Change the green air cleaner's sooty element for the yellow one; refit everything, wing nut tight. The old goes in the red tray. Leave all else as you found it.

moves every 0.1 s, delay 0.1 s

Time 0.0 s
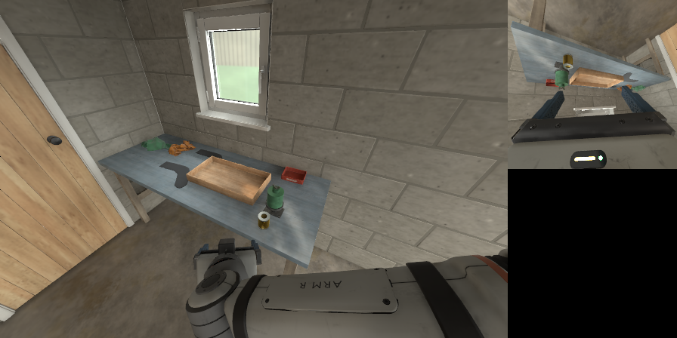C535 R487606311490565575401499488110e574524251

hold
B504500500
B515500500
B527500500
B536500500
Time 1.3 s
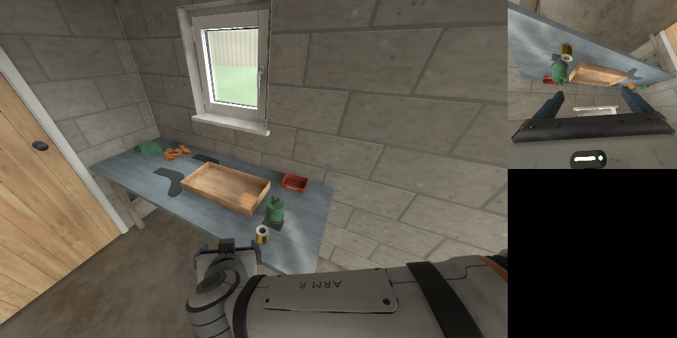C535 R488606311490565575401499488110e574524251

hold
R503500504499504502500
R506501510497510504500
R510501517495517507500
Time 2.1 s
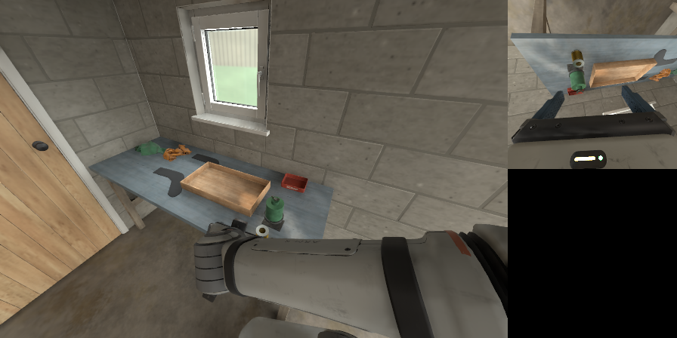C535 R495607324508574567407482531110e566522248

R521505536493539516500
R521505535494539516500
R521505535495540515500
R520506535496540515500
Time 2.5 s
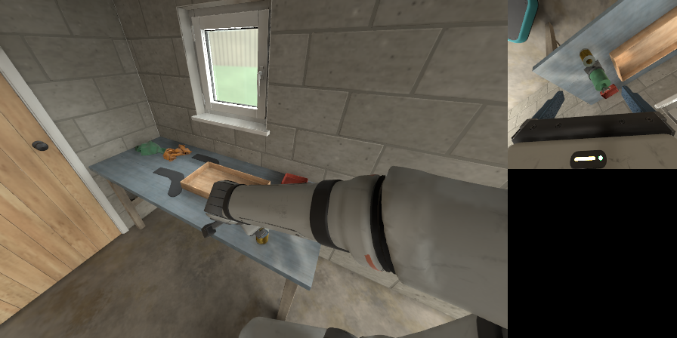C535 R505610341524585546452469582110e549520253

R519507535496540515500
R519507535497540515500
R519507535497540514500
R518507535498540513500
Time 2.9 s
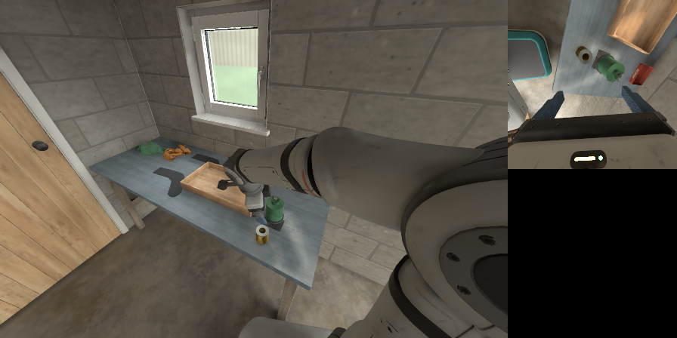C535 R512613353527592528506469595110e541520263

R517508535498540513500
R517508535498540513500
R517508535498539513500
R517509536499539513500
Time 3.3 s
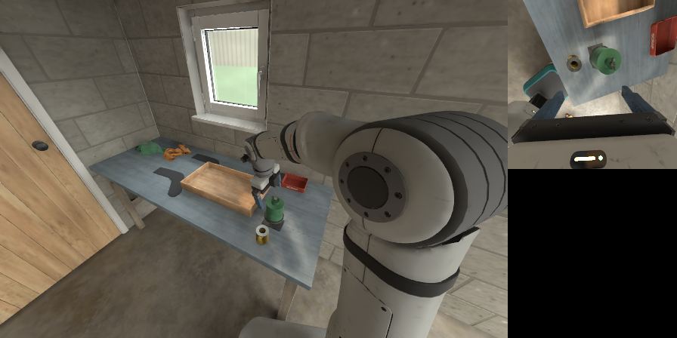C535 R519617370518598508570482569110e536524284

R516509536499539512500
R514508532499535511500
R511507526499528509500
R508505518500520506500
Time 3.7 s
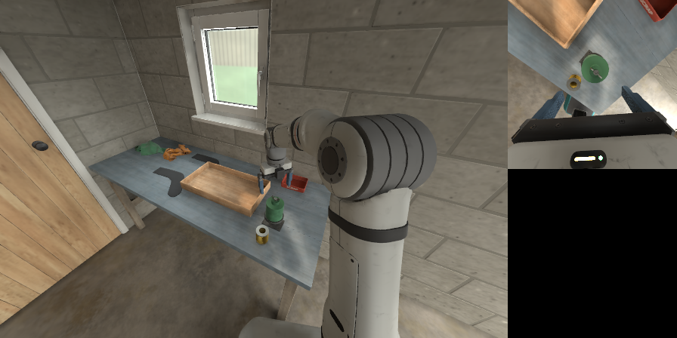C535 R525620384504600500597496525110e538529298

R505503511500512504500
R502501505500505502500
hold
hold
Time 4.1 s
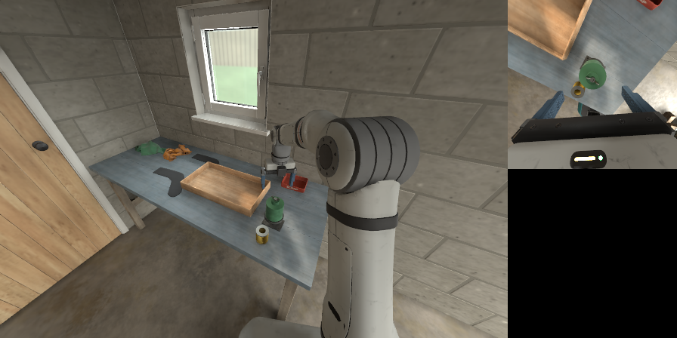C535 R526621387500600500599500514110e539530301

R500505500500490500460
R500512500500478500460
R500519500501467500460
R500523499501459499460
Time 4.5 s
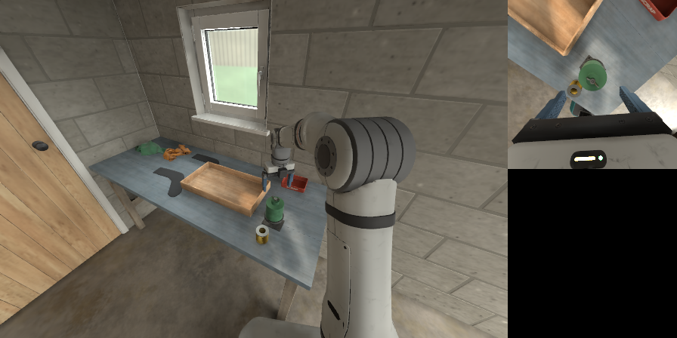C535 R526625387500600500594500535098e539530302

R500525499500454499460
R500526500500454499464
R500524501500458500500
R500520500500463500500
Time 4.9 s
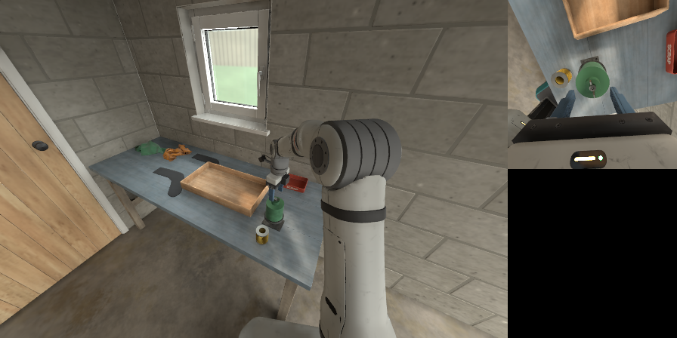C535 R526635387500600500553500585062e538532305

R500516500500471500500
R500511500501479500500
R501506499501489500500
hold
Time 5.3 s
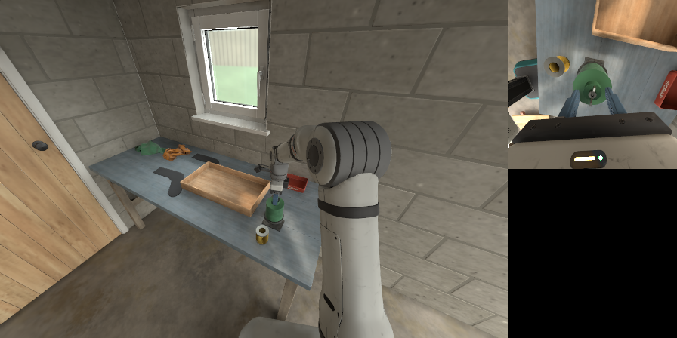C535 R526642387500600500516500599048e538534308

R500500500
hold
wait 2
R500500500500500500460
R500500500500500500460
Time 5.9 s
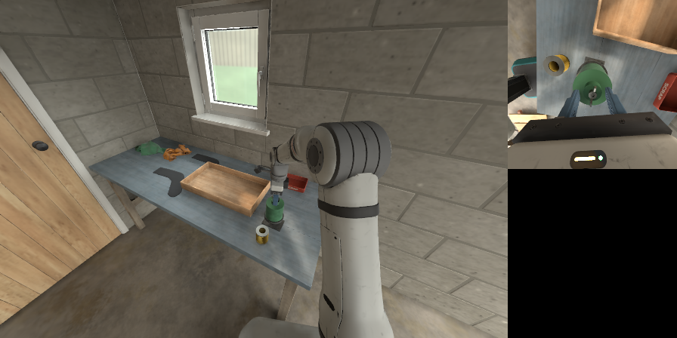C535 R526642387500600500516500599048e538534308

R500499500500500500460
R500499500500500500464
hold
hold
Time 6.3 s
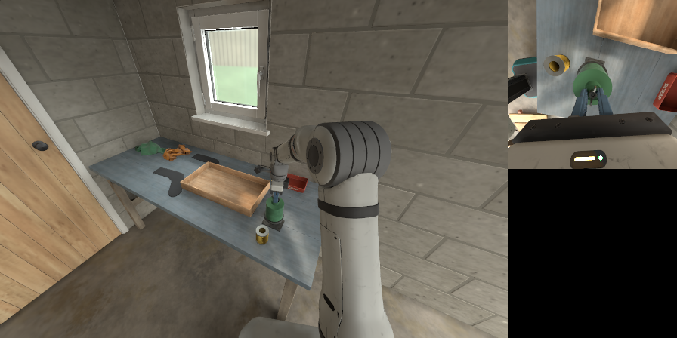C535 R526642387500600500516500599014e538534308

hold
hold
R500500499500488500500
R500500499500466499500
R500500499500450499500
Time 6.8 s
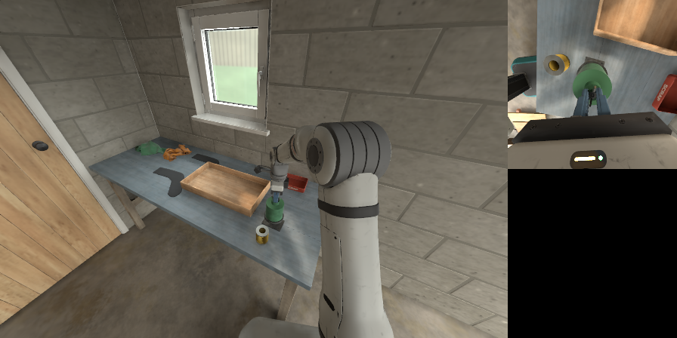C535 R526642387500600500502500600013e538534308

R500500499500444499500
R500500499500444500500
R500500499500444500500
R500500499500456500500
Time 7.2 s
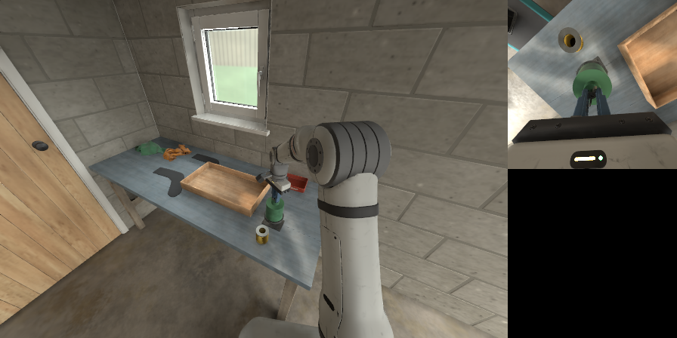C535 R526642387500600500429500571013e538534309

R500500499500478500500
hold
hold
R500500499500500500535
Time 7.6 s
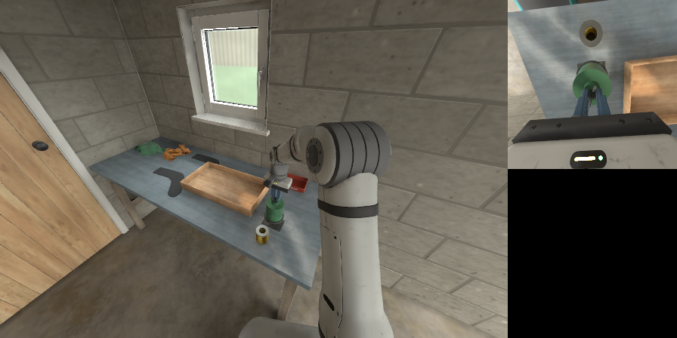C535 R526642387500600500412500547013e538534309

hold
hold
hold
hold
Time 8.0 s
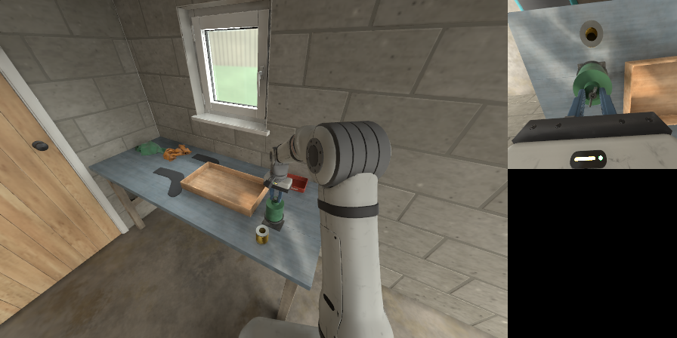C535 R526642387500600500411500547035e538534309

hold
R500499501
R497496502
R495493504500501500500
